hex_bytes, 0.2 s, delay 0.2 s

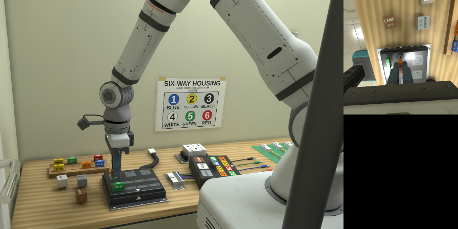R -128 410 751, 1 100 0, -35 0 94, 8. Base. Camera 488, 2 30 95, 100 -7 0

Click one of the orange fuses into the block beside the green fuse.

80180080A800800800FFF800800800
